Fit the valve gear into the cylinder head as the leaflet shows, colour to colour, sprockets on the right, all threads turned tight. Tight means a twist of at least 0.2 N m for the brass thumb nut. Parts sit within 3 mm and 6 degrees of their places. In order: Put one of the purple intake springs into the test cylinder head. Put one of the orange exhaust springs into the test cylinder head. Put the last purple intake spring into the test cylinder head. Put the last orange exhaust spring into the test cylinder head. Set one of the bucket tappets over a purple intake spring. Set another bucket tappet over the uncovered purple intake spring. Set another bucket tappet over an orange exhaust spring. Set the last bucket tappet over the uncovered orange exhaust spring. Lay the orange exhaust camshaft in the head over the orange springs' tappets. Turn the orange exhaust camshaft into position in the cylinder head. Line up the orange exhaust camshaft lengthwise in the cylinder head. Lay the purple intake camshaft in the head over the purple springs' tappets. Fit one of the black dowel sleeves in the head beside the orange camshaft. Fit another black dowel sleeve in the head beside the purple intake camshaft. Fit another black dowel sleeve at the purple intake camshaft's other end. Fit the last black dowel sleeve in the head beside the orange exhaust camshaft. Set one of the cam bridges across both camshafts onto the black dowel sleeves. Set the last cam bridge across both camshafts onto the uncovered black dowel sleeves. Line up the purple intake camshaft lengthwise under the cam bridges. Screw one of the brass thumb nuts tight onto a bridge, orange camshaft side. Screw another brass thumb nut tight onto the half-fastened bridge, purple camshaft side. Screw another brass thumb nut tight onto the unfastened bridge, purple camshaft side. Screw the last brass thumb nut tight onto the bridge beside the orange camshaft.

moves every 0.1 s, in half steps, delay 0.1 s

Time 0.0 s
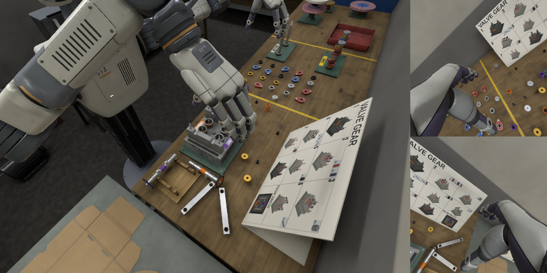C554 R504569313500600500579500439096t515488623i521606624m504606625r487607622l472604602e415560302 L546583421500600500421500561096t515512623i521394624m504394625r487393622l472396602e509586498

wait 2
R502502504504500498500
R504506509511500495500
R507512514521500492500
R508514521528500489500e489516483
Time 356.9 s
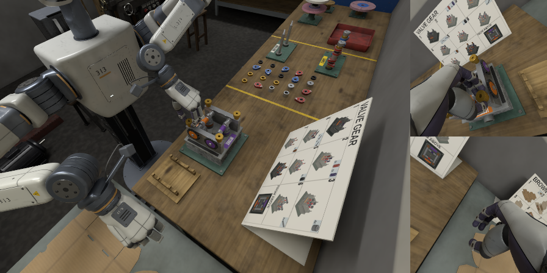C554 R458631277500600500582500443024t515527624i523566626m507567625r491540566l479539559e355587280 L480624357500600500416500554017t514470624i524436626m506439625r490459557l478459552e503546432

L498500501500602500500e547552593
L498500501500600500500m500506497r500498499
L496500502501594502500
L496500502499586503500
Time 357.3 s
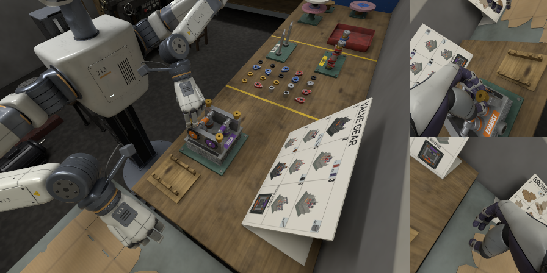C554 R458631277500600500582500443024t515527624i523566626m507567625r491540566l479539559e355587280 L480624357501600500473500596017t514469624i524436626m506438625r490457556l478458551e513556450

L498500501499582503500
L496500502501584502500e529582506
L496500500503586501500e535614485
L496500502504592503500e528610466
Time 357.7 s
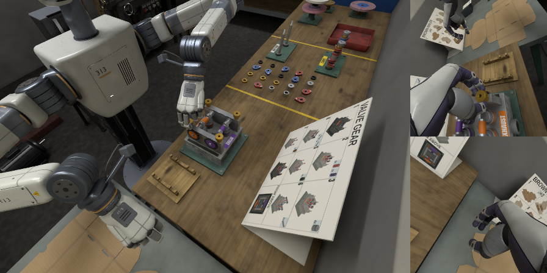C554 R458631277500600500582500443024t515527624i523566626m507567625r491540566l479539559e355587280 L480624357501600499531500595017t513470624i524436626m506438625r490457556l478458551e518569456

L497500504504602503500
L497500504501606502500
L495500504501606502500t502490498
L495500504501596502500t501495499i500503499m500503499e491520418
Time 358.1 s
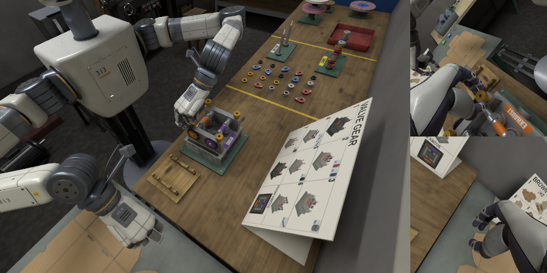C554 R458631277500600500582500443024t515527624i523566626m507567625r491540566l479539559e355587280 L480624357500600499585500552017t513470624i524436626m506438625r490457556l478458551e522587447

L497500504503582501500t501500500i500499500m500499500
L497500504503538501500t500502500i500497500m500497500
L497500504503486501500t500504500i500495500m500495500
L500500504502438499500
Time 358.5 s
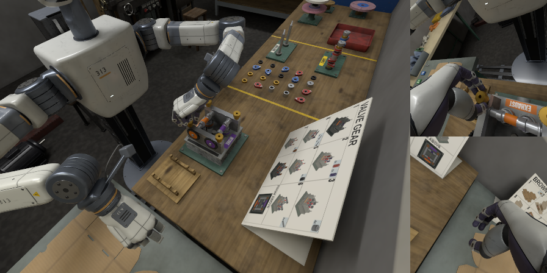C554 R458631277500600500582500443024t515527624i523566626m507567625r491540566l479539559e355587280 L480624357499600499599501511021t513472625i524436626m506437625r490457556l478458551e520591434

L500500504502410499500i500497500e510476580
L501500502500398500500t501501500m500498500r500501502l500501502
L499498498498394501500r500502506l500501503
L499498498498398501500t502500500e491440560
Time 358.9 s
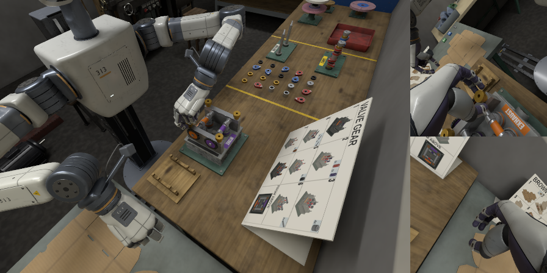C554 R458631277500600500582500443024t515527624i523566626m507567625r491540566l479539559e355587280 L480624358500600500573500569028t513475624i524431626m506432625r490458557l478459552e522587447

L499498498498404501500i500501500r500501503l501501505
L498498501500408500500r500500502
L498498501500412500500r500500502l501501504e482436500
L499498498500410500500
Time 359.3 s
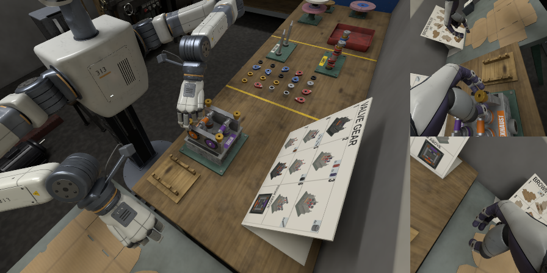C554 R458631277500600500582500443024t515527624i523566626m507567625r491540566l479539559e355587280 L480624358500600500514500599028t515475624i524432626m506431625r490459562l479460557e520575456

L499500498500406500500r500500502e475432459
L499500498500402500500r500500502l500500501
L499500498500398500500e466438421
L499500498500396500500r500501501
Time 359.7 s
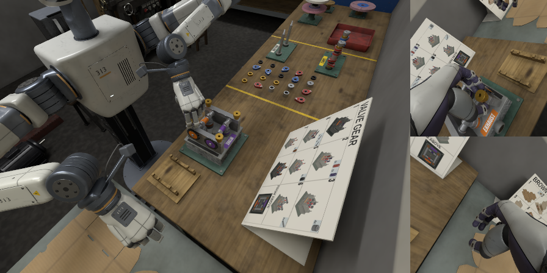C554 R458631277500600500582500443024t515527624i523566626m507567625r491540566l479539559e355587280 L480624358500600500450500587028t515475624i524432625m506431625r490459565l479461559e515562449

L501500497500392500500r500501501
L499500498500392500500e450462398
L498500501502392499500
L498500501502392499500t500497500i500503500m500503500
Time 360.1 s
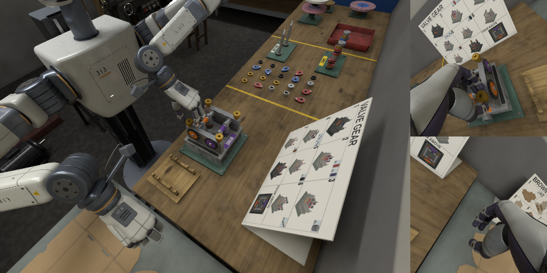C554 R458631277500600500582500443024t515527624i523566626m507567625r491540566l479539559e355587280 L480624357500600499404500530028t515475624i524432625m506431625r490460566l479461559e507553430

L498500501503394501500t500495500i500505500m500505500e455494422
L500502500501394502500t500495500i500506500m500505500e444478436
L499500498501406502500t500495500i500506500m500505500e436462451
L497500499500422500500t501500500i500501500m500505500e449470465
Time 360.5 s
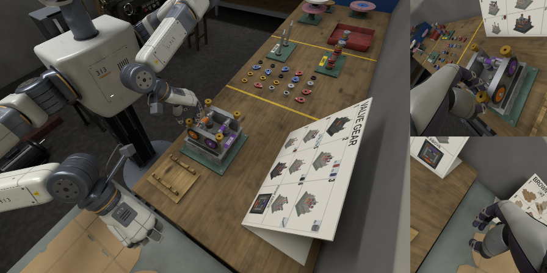C554 R458631277500600500582500443024t515527624i523566626m507567625r491540566l479539559e355587280 L480624357500600500410500457020t514472625i524437626m506436625r490460566l479461559e497549414

L498500501500468500500m500505500
L500500500501522502500t501495499i499505499m500501499
L500500500501568502500t501490498i499507498m500502498r500500499l500500499
L500500500500592500500t500489497i499508498m500502498r500500497l500500497
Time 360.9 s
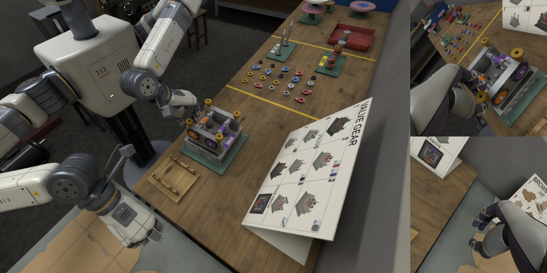C554 R458631277500600500582500443024t515527624i523566626m507567625r491540566l479539559e355587280 L480624357500600500415500448019t515471625i524437626m506439626r490460566l479461559e491545411

L500500500500602500500i499507498m500503499l501500497
L500498500500604500500r500500497
L500500500500606500500r500500497l501499498
L500500500498606501500t501491498l500500498
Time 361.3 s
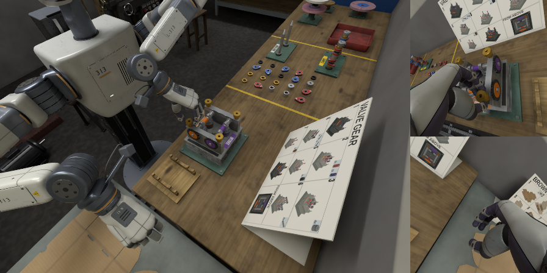C554 R458631277500600500582500443024t515527624i523566626m507567625r491540566l479539559e355587280 L480624357500600500401500517017t514470624i525437626m506438625r490460562l479461556e498545422

L498498501498606501500r500500497l500500498e554536598
L498498501500604500500m500504498l500500498
L498500501500604500500t501490498i498508498m500505498r500499497l500499498
L498500501500602500500t501489497i498509497l500499498e537556584
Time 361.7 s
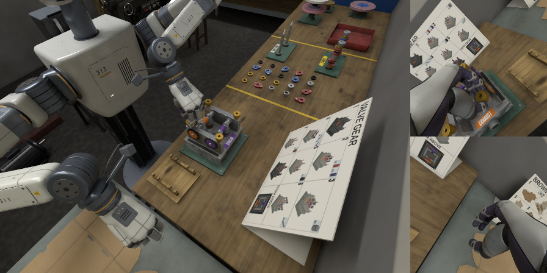C554 R458631277500600500582500443024t515527624i523566626m507567625r491540566l479539559e355587280 L480624357500600500440500580017t514470624i525437626m506438625r490460559l479460554e510552441

L496500502500596500500t501488497m500506498l500499498
L496500502500588500500r499499499
L498500501501584502500l500499499
L498500501501584502500r500499499e529584506
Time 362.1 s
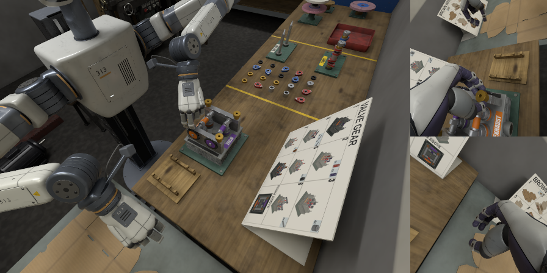C554 R458631277500600500582500443024t515527624i523566626m507567625r491540566l479539559e355587280 L480624357501600499502500600017t513469624i524437626m506438626r490459557l478459551e516563455

L496500502501586502500e533614486
L496500502502594504500e528622466
L497500504504602503500m500506497r499498499
L497500504503606501500
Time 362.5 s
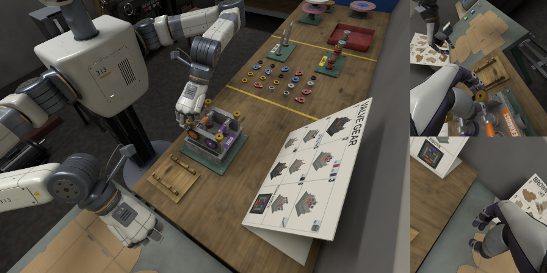C554 R458631277500600500582500443024t515527624i523566626m507567625r491540566l479539559e355587280 L480624357500600499560500580017t513469624i524437626m506438626r490458556l478458551e522583453

L497500504501608502500t502490498i499508498
L497500504501598502500t501495499i499504499m500503499r500501500
L497498504503582501500t501500500i500499500m500500501e487506428
L497498504502552499500t501502500i500497500m500497500
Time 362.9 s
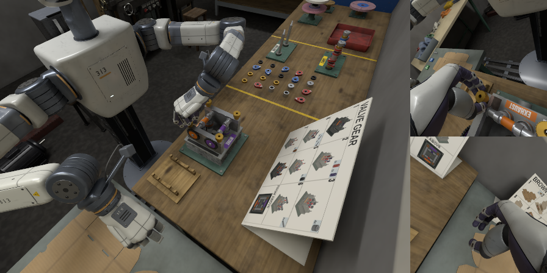C554 R458631277500600500582500443024t515527624i523566626m507567625r491540566l479539559e355587280 L480624357499600499598501521018t512470625i524437626m506438625r490457556l478458551e521593438

L497500504502524499500t501504500i500495500m500495500
Lt501504500i500495500m500494500r500500502l500501502
Lt502503500m500496500r500501503l501502503
L500500500t501501500r500502507l501502506
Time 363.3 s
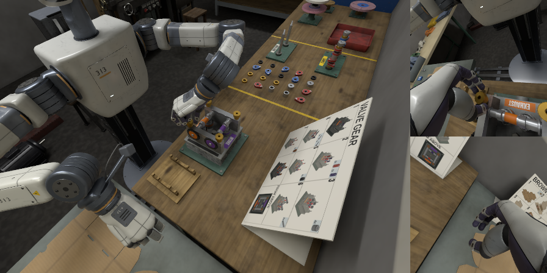C554 R458631277500600500582500443024t515527624i523566626m507567625r491540566l479539559e355587280 L480624357500600500600500505028t513475625i524432626m506432626r490458557l478459552e520592432

L500500500500494500500
L500500500500472500500t501499500i500501500r500500504l500500503
L500500500500446500500r500500502l500500502
L501500502500420500500r500500502l500500502
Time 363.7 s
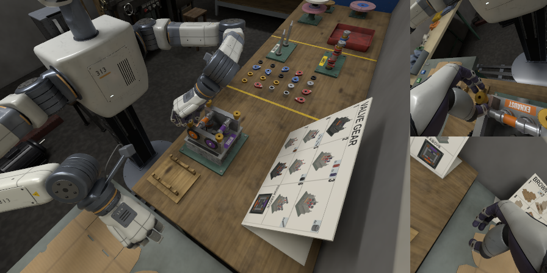C554 R458631277500600500582500443024t515527624i523566626m507567625r491540566l479539559e355587280 L480624357500600500598500518028t515475625i524432626m506431626r490460563l478460557e520592434

L501498502500404500500r500500502e509472582
L500498500500396500500r500500502
L500498500500396500500
L498500501498402501500e491442551
